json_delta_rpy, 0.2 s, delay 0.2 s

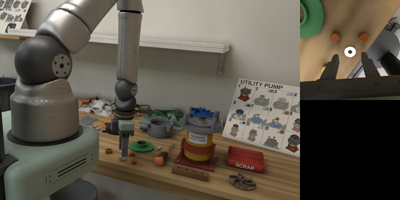R 359 7 41, 0 1 -100, -69 -72 0, 45. Base. Camera -325 -480 448, 84 48 -25, 51 -86 7

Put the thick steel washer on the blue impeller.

{"arm": {"position": {"x": 0.3, "y": 0.3, "z": -9.5}}}
